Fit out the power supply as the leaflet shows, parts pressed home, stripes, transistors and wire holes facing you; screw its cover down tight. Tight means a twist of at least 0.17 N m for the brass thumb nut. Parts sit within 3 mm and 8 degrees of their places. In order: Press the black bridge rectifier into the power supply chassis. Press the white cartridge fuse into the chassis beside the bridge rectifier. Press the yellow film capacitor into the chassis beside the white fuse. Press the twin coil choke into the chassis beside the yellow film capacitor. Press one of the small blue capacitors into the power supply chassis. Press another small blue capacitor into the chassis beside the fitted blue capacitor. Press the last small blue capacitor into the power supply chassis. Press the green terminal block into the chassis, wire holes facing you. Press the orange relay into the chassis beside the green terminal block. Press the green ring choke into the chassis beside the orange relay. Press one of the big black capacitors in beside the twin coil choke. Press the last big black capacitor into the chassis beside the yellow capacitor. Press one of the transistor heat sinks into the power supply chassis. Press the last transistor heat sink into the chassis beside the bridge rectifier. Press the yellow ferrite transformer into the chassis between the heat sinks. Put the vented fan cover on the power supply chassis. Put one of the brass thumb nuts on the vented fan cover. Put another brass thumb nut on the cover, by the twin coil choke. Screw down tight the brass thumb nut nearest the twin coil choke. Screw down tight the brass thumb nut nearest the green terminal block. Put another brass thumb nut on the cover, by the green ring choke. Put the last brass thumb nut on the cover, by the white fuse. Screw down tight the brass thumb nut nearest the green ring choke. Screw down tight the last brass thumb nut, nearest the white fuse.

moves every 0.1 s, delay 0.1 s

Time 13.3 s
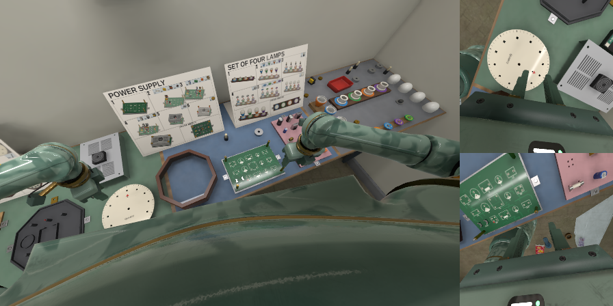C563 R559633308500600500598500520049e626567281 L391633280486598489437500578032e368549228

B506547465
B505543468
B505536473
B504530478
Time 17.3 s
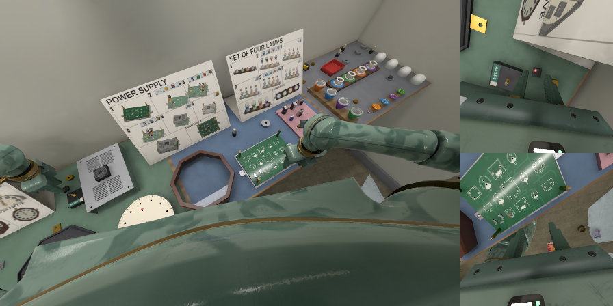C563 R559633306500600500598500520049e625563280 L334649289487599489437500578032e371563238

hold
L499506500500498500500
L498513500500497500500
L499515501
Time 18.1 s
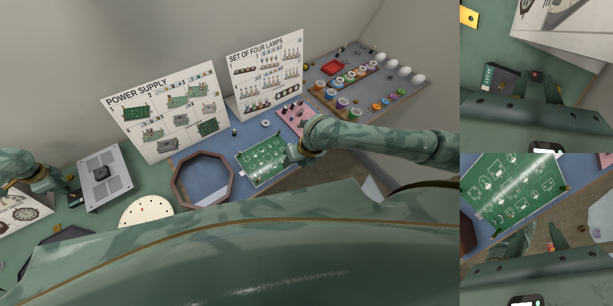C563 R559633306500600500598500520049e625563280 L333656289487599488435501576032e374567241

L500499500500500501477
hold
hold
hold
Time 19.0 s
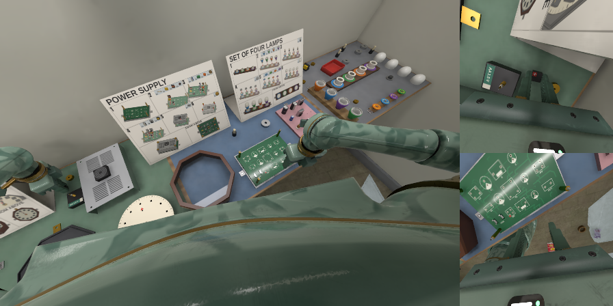C563 R559632307500600500598500520049e625563280 L333653289486598488435500576019e373566240

R500497500 L503446500500500499500
R500499499 L519450501500501499500
L537465501500503499500
L553482501499505499500
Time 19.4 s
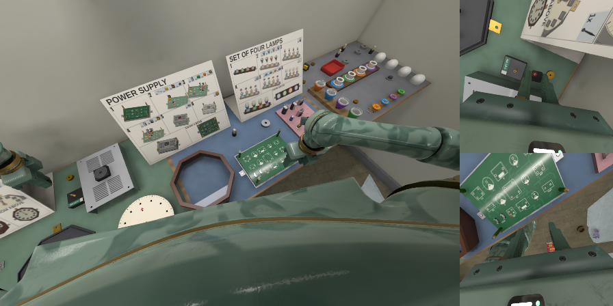C563 R559631307500600500598500520049e625562281 L338633290486598489436499577019e367555232

L561494502499505499500
L566500502499506499500e499496499
L566501502500506499500e501501504
L566500502500506499500
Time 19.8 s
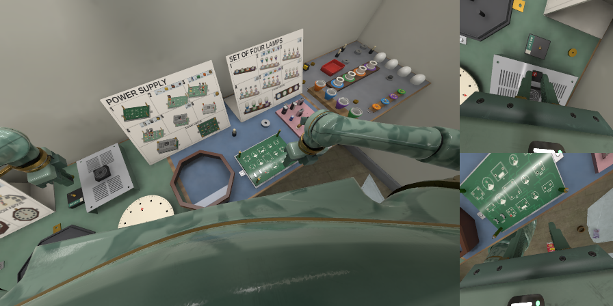C563 R559631307500600500598500520049e625562281 L363630290485598490442499582019e366551228

L567500502499506499500
L566500503499505499500
L567500503500505499500
L566500503500506499500
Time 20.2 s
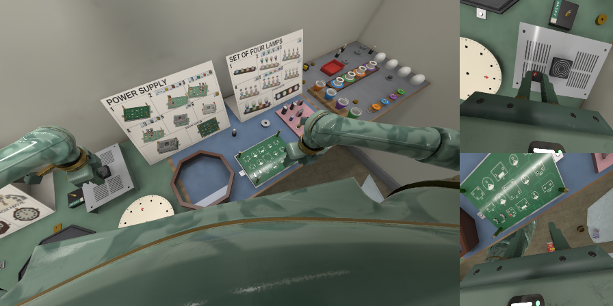C563 R559631307500600500598500520049e625562281 L390631292485598491449500586019e367556233

L565501502500506499500
L565500502500506500500
L565500502500506500500
L564500502500506500500
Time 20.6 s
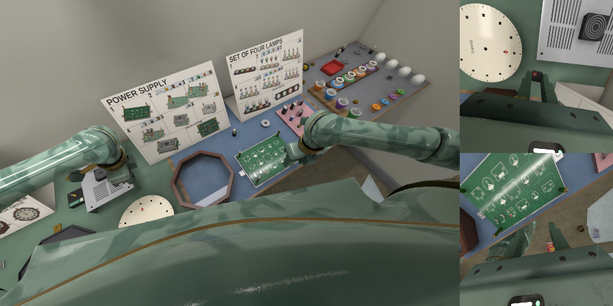C563 R559631307500600500598500520049e625562281 L417631293484598493456499590019e373565244

L565500502500506499500
L565500503500506499500
L565500502499505500500
L565499502500505500500
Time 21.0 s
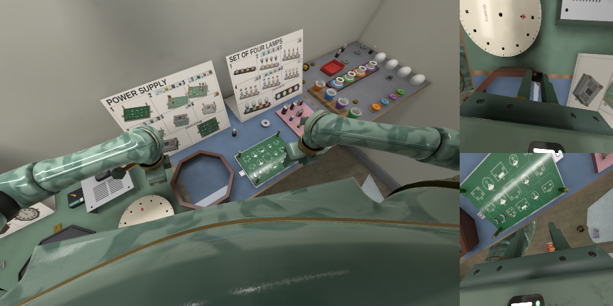C563 R559631307500600500598500520049e625562281 L444631294484599494464500593019e386573261

L564499502500506499500
L565500502500506499500e553510533
L563500502500506499500e555509528
L558499502500505499500e552506522
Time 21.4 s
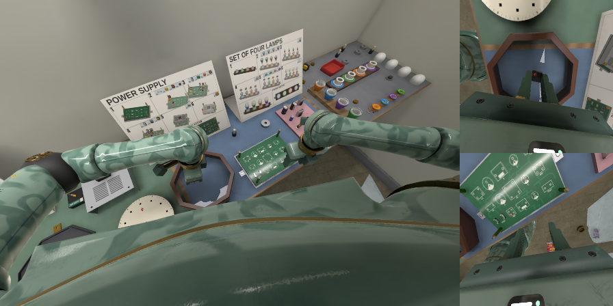C563 R559631307500600500598500520049e625562281 L471631295483598495471500596019e407576278

L549499502501504499500e546503515
L535499500501503499500e533502508
L524500500500502499500
L511500500
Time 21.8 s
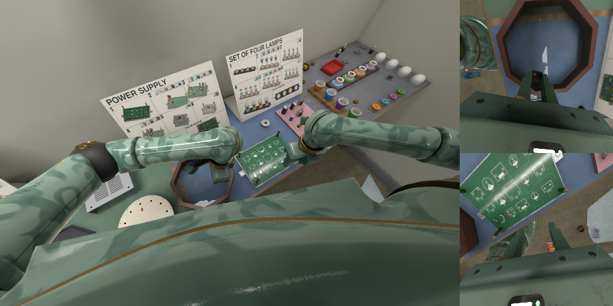C563 R559631307500600500598500520049e625562281 L489630295483599496477500597019e425578285

R500500500 L503500500
hold
hold
hold
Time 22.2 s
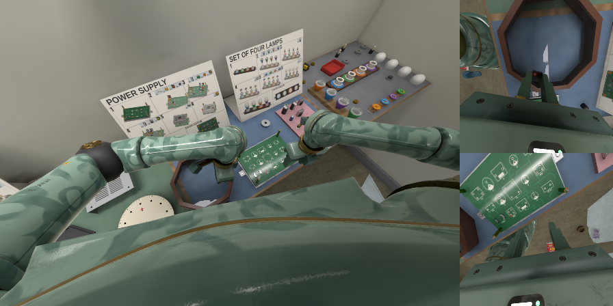C563 R559631307500600500598500520049e625562281 L491631295484599496477500597019e428578286

B500497502
B499492505
B499485509
B499478513
B498472518
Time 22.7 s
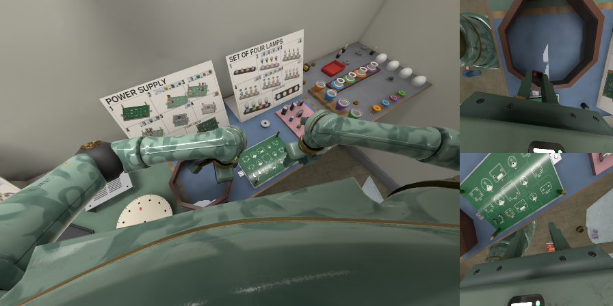C563 R559631307500600500598500520049e625562281 L491631295484599496477500597019e429578286

B497467521
B497462524
B498458526
B498454528
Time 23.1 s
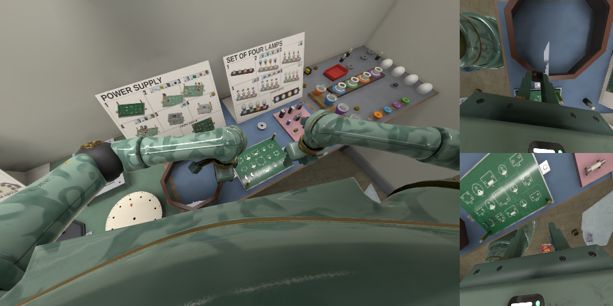C563 R559631307500600500598500520049e625562281 L491631295484599496477500597019e428578286

B497452530
B497450531
B497450531
B497450531
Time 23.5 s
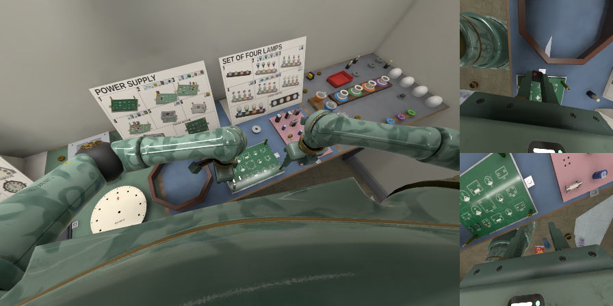C563 R559631307500600500598500520049e625562281 L491631295484599496477500597019e428578286

B497450531
B497453529
B498456527
B498459525
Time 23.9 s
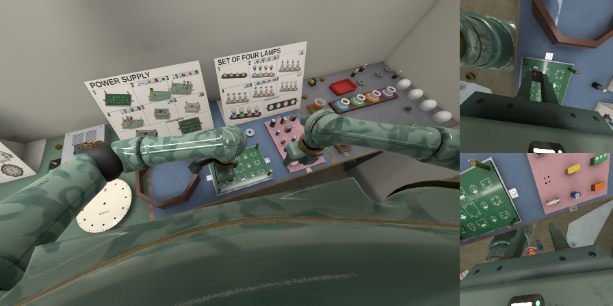C563 R559631307500600500598500520049e624562281 L491631295484599496477500597019e428578286

L500500500 B498464522
B498470519
B498475516
B498481512
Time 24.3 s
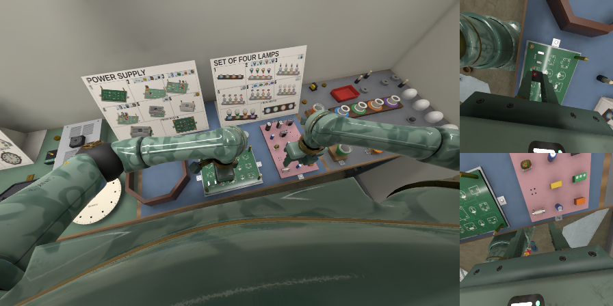C563 R559631307500600500598500520049e624562281 L491631295484599496477500597019e428578286

B499487508
B500494504
hold
hold
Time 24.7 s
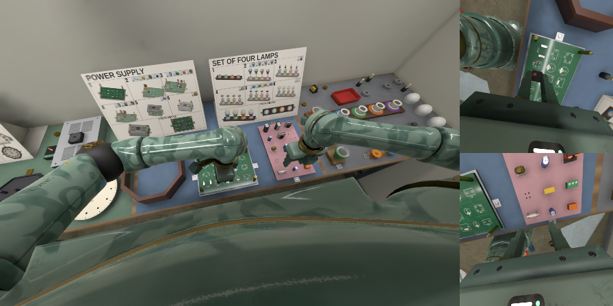C563 R559631307500600500598500520049e624562281 L491631295484599496477500597019e428578286

hold
hold
hold
hold
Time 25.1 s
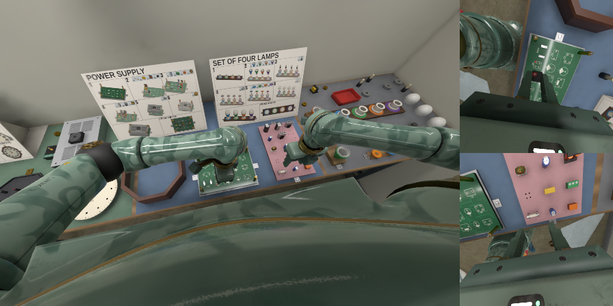C563 R559631307500600500598500520049e625562281 L491631295484599496477500597019e428578286

L498508500
L498518500
L497528501
L496532501501501500500
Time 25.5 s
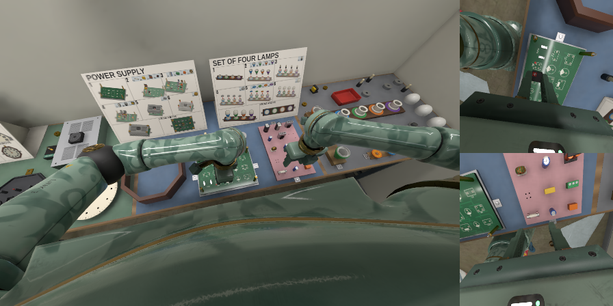C563 R559631307500600500598500520049e625562281 L491634295484599495477501597019e428580284

L496528501
L497519501
L499509500
L499503500
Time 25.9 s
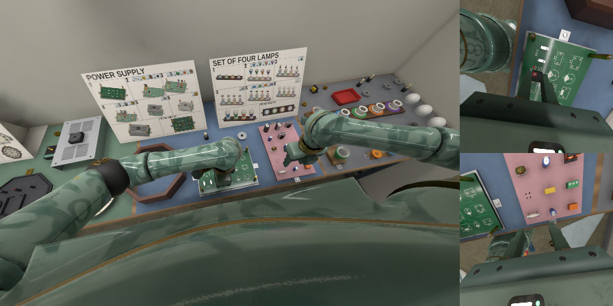C563 R559631307500600500598500520049e625562281 L489645296484599496478500597019e429587279

hold
hold
hold
L500504500
L500508500
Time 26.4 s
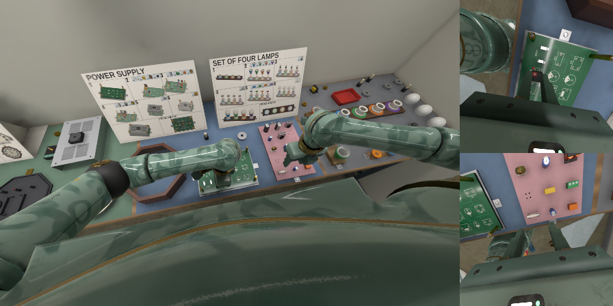C563 R559631307500600500598500520049e625562281 L489646296484599497478500597019e428587278

L501510500e504507493
L501510500500501500500
L500509500
L500507500
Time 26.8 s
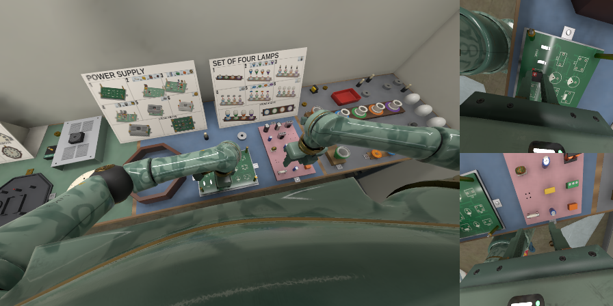C563 R559631307500600500598500520049e625562281 L489651296483599496478500598019e430589276

L500506500
L500506500
L500506499
L500508499
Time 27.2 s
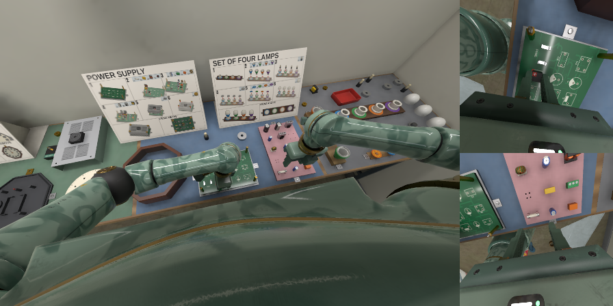C563 R559631308500600500598500520049e625562281 L489653297483599497479500598019e430590275

L500505499
L500502499
L500501499
hold
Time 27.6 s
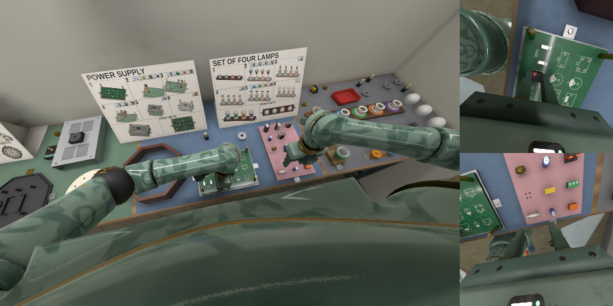C563 R559631307500600500598500520049e625562281 L489653296483599496479500598019e430590275

hold
L500500500
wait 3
L500500500500500500510
L500500499500500500504
hold
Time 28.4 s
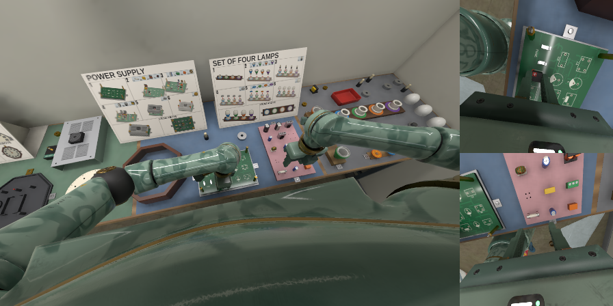C563 R559631307500600500598500520049e625562281 L489653296484599496479500598029e430590275

hold
R500502500 L500496500
R499508500 L500490500
R497515500 L500481500
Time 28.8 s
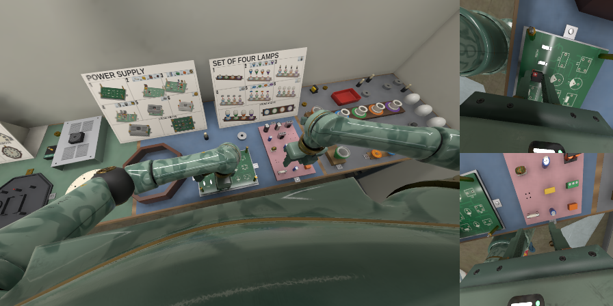C563 R559631307500600500598500520049e625562281 L489652296484599496479500598023e430590275

R497521501 L500471500
R497523501 L495462499500500499500
R497519500 L482456497501500496500
R498512500 L467459493501499493500e453482499
